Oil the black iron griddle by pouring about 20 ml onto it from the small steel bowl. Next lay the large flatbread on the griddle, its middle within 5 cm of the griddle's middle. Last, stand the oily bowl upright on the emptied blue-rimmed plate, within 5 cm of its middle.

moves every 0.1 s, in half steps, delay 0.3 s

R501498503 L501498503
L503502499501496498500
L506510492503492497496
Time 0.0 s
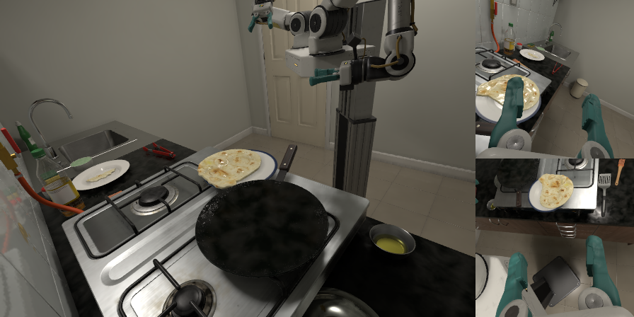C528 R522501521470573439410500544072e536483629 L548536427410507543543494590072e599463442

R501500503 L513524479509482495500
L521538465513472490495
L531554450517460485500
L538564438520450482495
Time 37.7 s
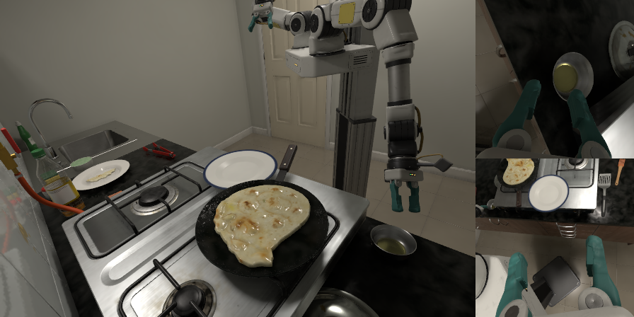C528 R523501521470573439410500544072e536483630 L588613362483577439406469486034e594502427

hold
hold
hold
L498498499
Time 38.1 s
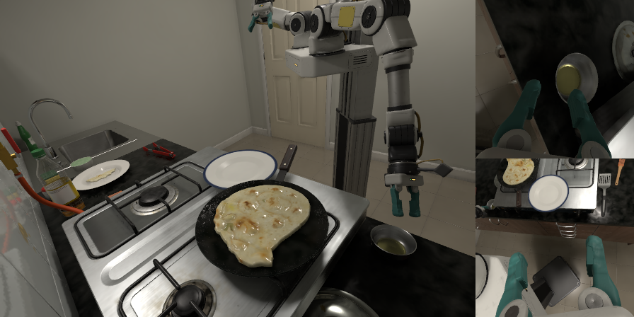C528 R523501522470573439410500544072e536483630 L588615361484577438406469486034e594504427

hold
L497498501
hold
L499498502
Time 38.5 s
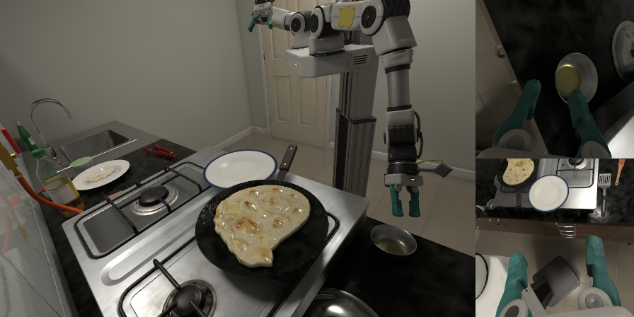C528 R523501522470573439410500544072e536483630 L588615361484577438406469486034e594504427

hold
hold
L500506496
L496516488
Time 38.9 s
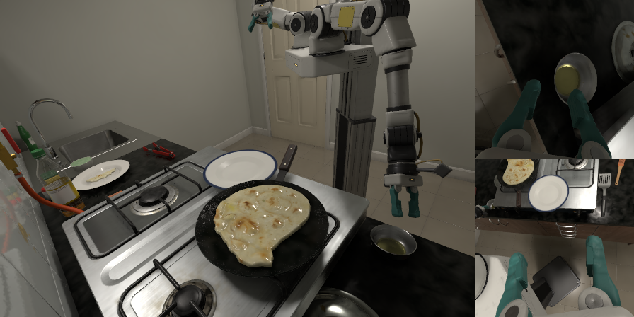C528 R523501522470573439410500544072e536483630 L588615361484577438406469486034e594504427

L494530478498500499500
L492538473498500499496
L491540470
L492536473
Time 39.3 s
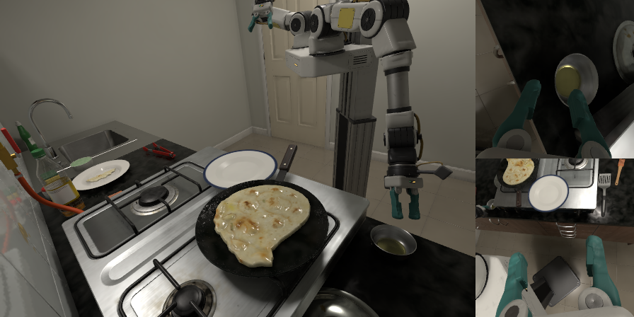C528 R523501522470573439410500544072e536483630 L587617359484577438406469486034e594507427

L496526479
L499516487
L500506494
hold
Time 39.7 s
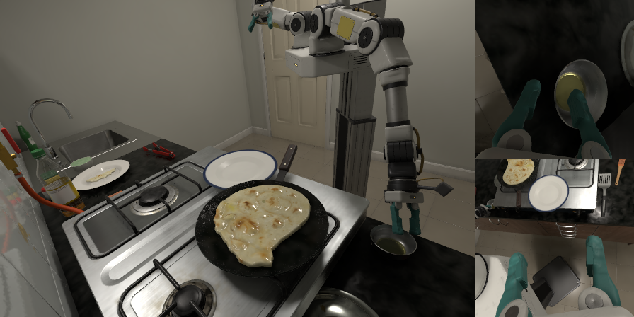C528 R522501521470573439410500544072e536483630 L586624354484577438406469486032e594518429

hold
L501498503500500500469
hold
hold
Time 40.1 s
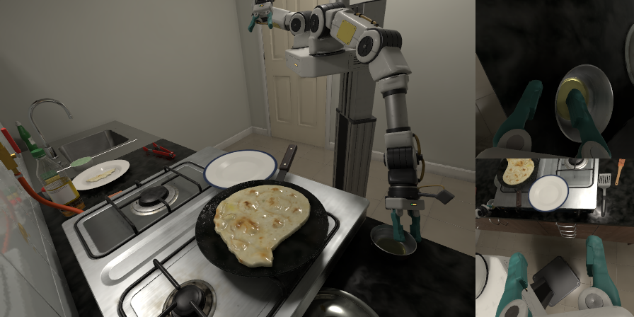C528 R523501522470573439410500544072e536483630 L585627352484577438406469486030e595523430

hold
hold
hold
hold
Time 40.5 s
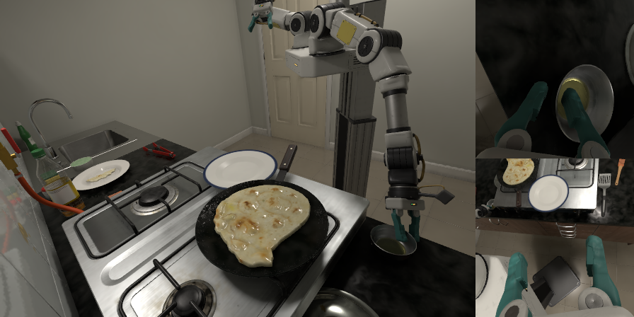C528 R523501522470573439410500544072e536483630 L585627352484577438406469486006e595523430

hold
hold
hold
hold
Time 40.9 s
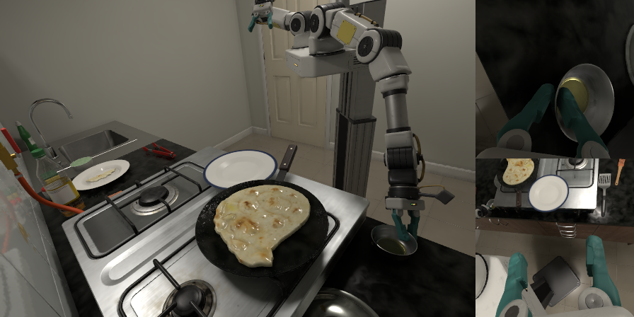C528 R523501522470573439410500544072e536483630 L585627352484577438406469486003e595523430

hold
hold
hold
hold
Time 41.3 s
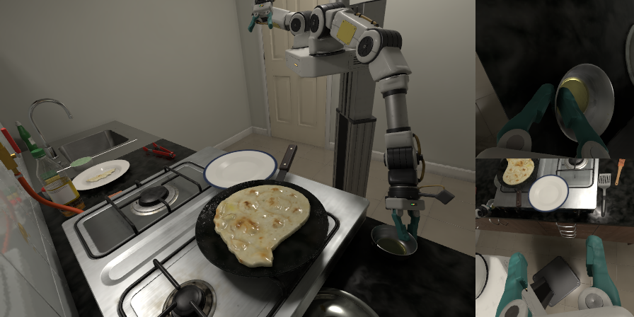C528 R523501522470573439410500544072e536483630 L585627352484577438406469486003e595523430

hold
hold
hold
hold
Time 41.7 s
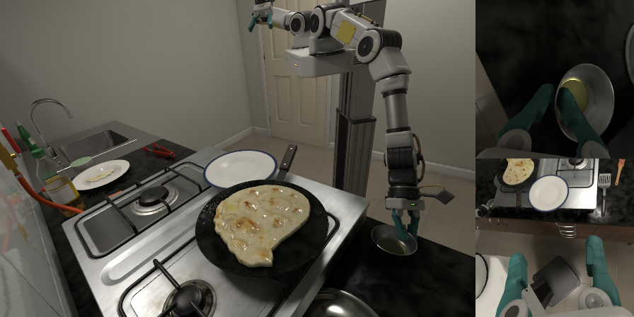C528 R523501522470573439410500544072e536483630 L585627352484577438406469486003e595523430

hold
hold
hold
hold
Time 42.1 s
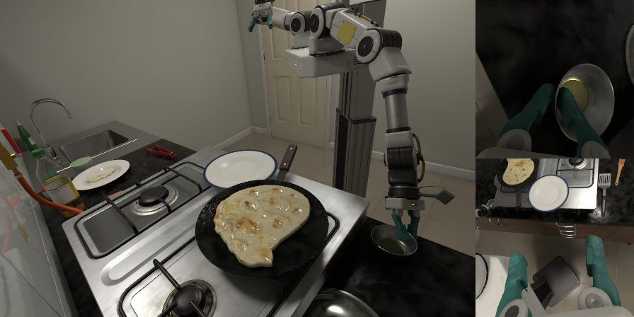C528 R523501522470573439410500544072e536483630 L585627352484577438406469486003e595523430

hold
hold
hold
hold
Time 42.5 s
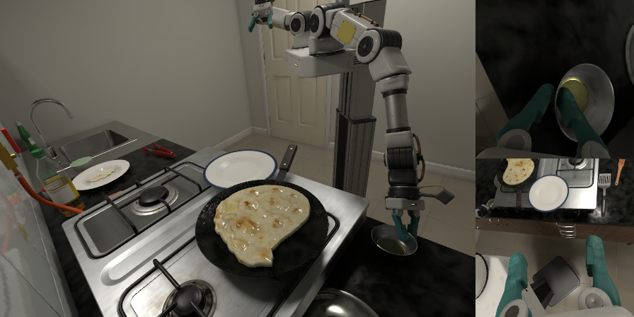C528 R523501522470573439410500544072e536483630 L585627352484577438406469486003e595523430

hold
hold
hold
hold
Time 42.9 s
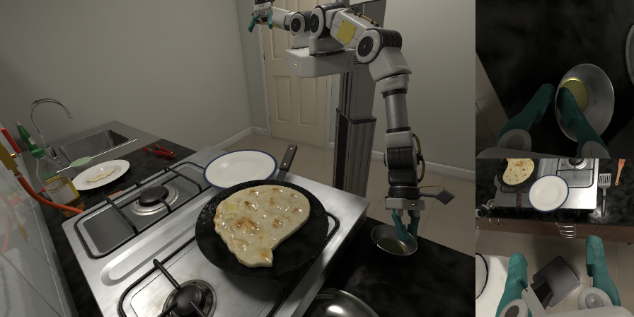C528 R523501522470573439410500544072e536483630 L585627352484577438406469486003e595523430

hold
L499490502
L499478502
L499458502e499454487
